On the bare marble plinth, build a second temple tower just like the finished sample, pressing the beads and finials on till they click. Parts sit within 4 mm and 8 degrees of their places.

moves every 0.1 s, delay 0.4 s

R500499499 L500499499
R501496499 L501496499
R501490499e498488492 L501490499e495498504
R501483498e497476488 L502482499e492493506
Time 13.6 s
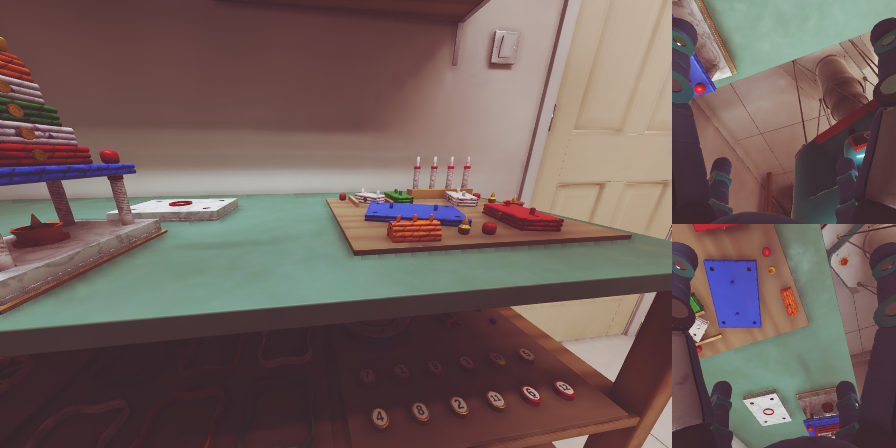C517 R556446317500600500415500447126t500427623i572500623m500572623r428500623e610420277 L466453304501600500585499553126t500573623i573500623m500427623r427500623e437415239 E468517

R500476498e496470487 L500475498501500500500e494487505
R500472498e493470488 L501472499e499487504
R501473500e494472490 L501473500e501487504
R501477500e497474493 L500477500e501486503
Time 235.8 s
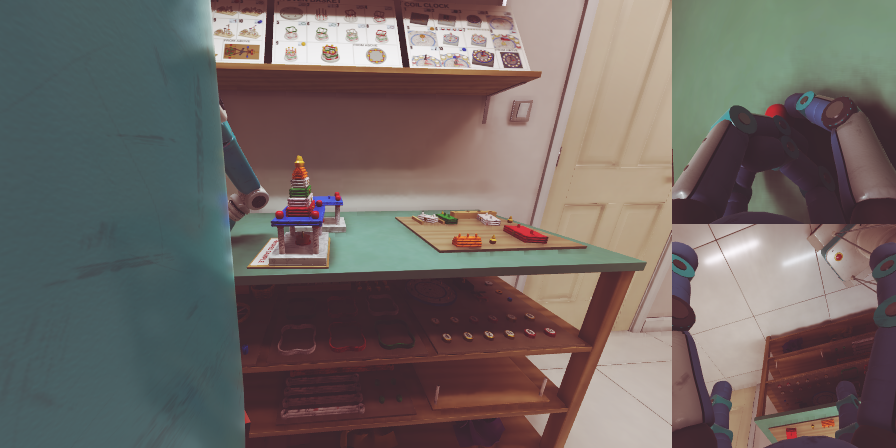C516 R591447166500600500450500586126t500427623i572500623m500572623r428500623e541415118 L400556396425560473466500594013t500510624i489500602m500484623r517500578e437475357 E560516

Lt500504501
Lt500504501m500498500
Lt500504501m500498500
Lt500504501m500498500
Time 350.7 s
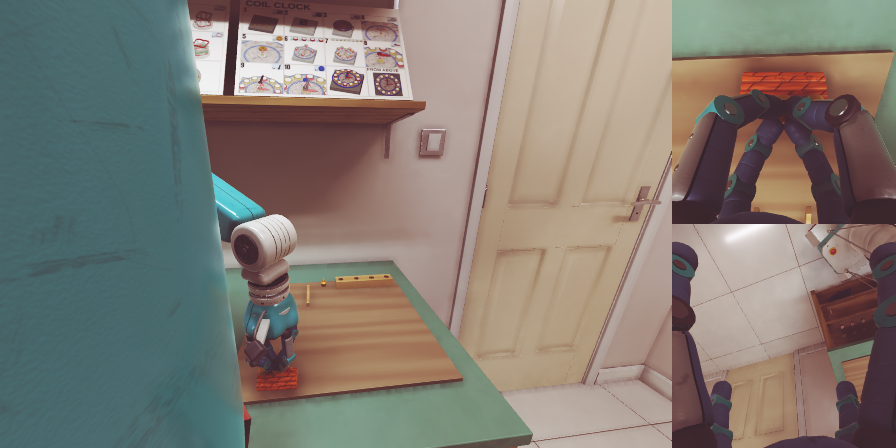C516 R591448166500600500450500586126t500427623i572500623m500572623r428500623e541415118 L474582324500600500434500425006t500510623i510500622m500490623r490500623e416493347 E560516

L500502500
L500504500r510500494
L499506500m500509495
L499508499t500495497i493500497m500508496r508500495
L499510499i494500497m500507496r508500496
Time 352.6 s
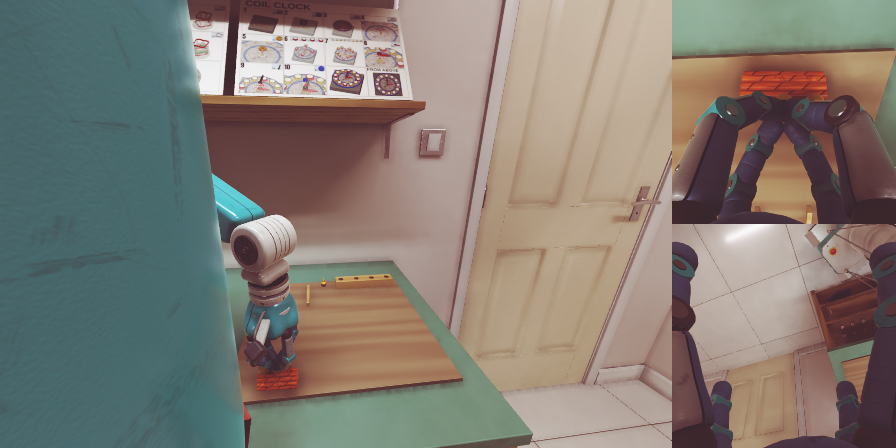C516 R591448166500600500450500586126t500427623i572500623m500572623r428500623e541415118 L475582325500600501434500425004t500509621i509500621m500491621r491500621e416493347 E560516

L504479520500489500500i505500502r495500502
L506483528500485500500t500502501m500497501
L507487533500482500500r498500501
L508490535500482500500t500501501
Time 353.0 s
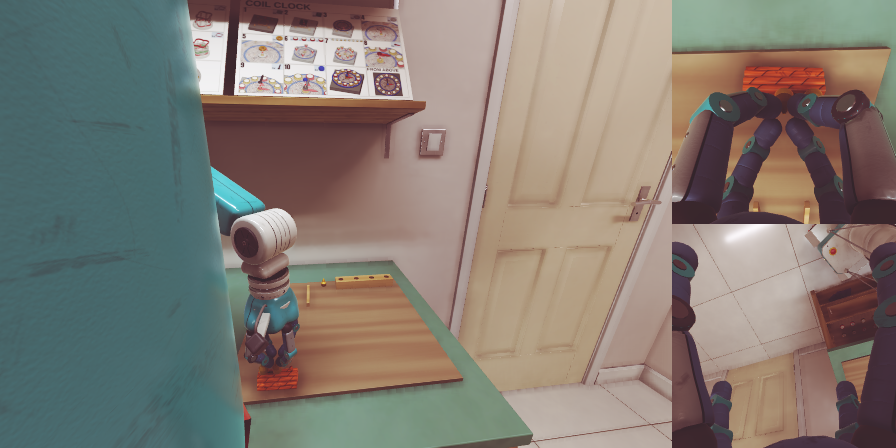C516 R591448166500600500450500586126t500427623i572500623m500572623r428500623e541415118 L475577326500600500437500422014t500514622i513500621m500487622r487500622e416486348 E560516

L508492535500482500500
L508494535500482500500i501500500
L507496535500482500500
L507498535500482500500
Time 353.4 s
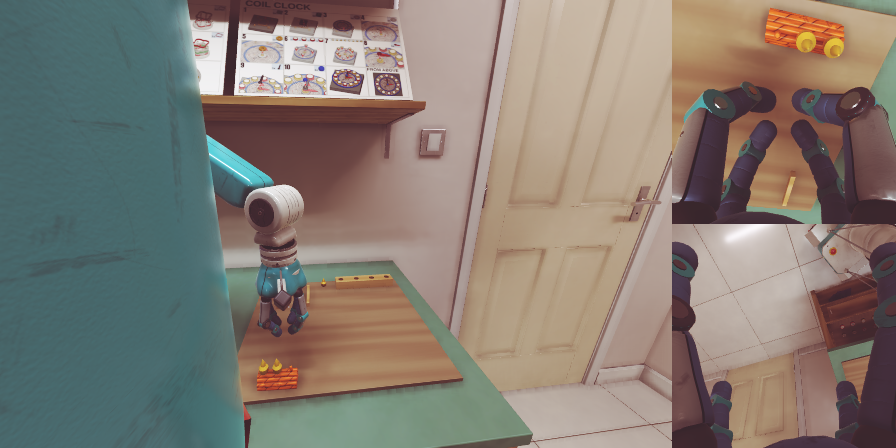C516 R591448166500600500450500586126t500427623i572500623m500572623r428500623e541415118 L478571338500600500457500410021t500517623i517500623m500483623r483500623e418478349 E560516

L507500535500482500500
L508500535500483500500
L508501535500483500500
L507502536500482500500
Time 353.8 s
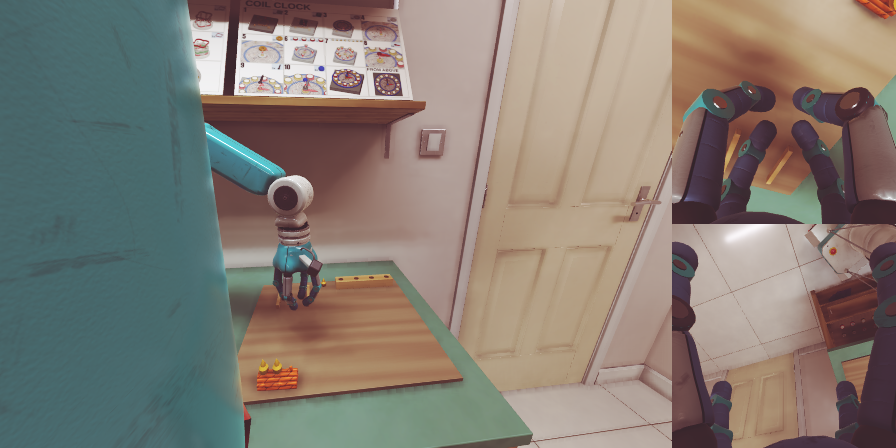C516 R591448166500600500450500586126t500427623i572500623m500572623r428500623e541415118 L481569353500600500482500402021t500517623i518500623m500483623r483500623e419479350 E560516

L507503536500482500500
L507503535501482500500
L507503535501482500500
L506504535500483500500
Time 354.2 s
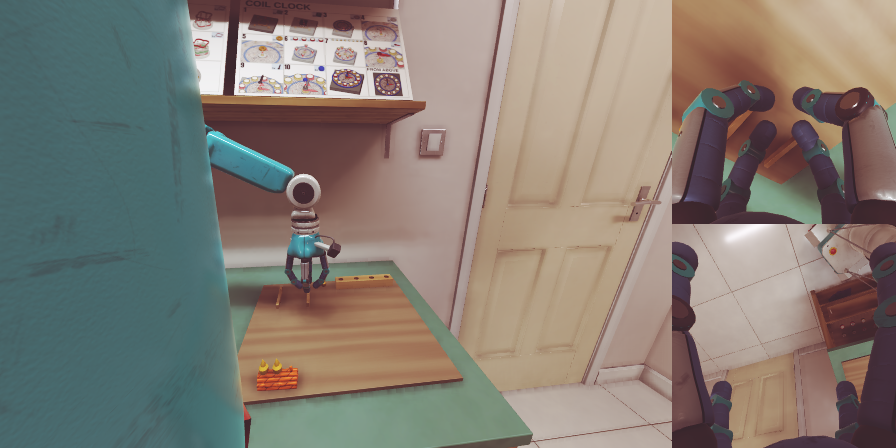C516 R591448166500600500450500586126t500427623i572500623m500572623r428500623e541415118 L484569369500600499509499400021t500517623i518500623m500483623r483500623e422486351 E560516

L506504535500483500500
L507505535501482500500
L507506535501482500500
L506508532500483500500
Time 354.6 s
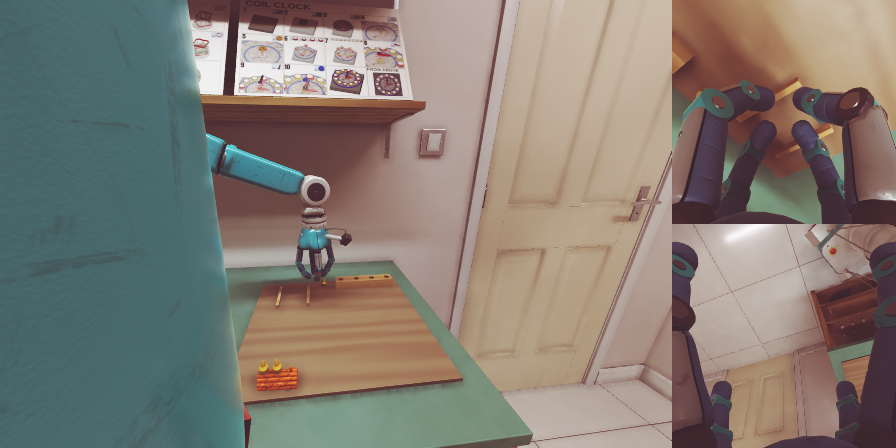C516 R591448166500600500450500586126t500427623i572500623m500572623r428500623e541415118 L487571384500600500535499406021t500517623i518500623m500483623r483500623e428493353 E560516

L504512522500487500500
L502515511501492500500
L501510504
L500502501501499500500
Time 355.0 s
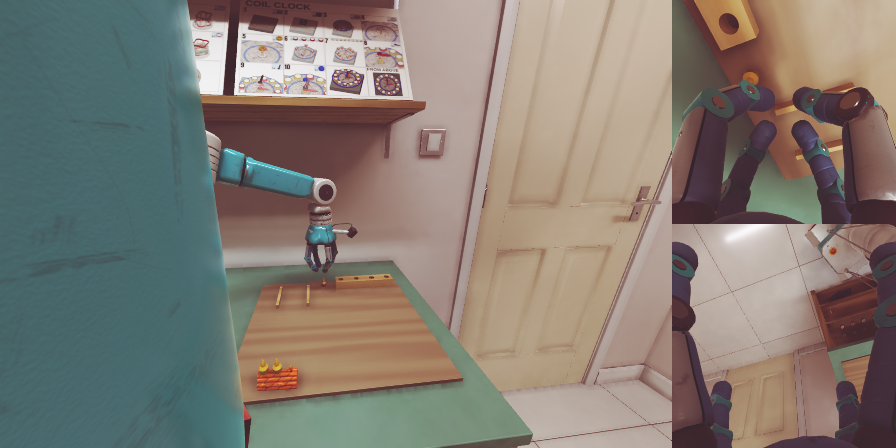C516 R591448166500600500450500586126t500427623i572500623m500572623r428500623e541415118 L490574399501600499559499419021t500517623i518500623m500483623r483500623e439501354 E560516

hold
hold
hold
hold
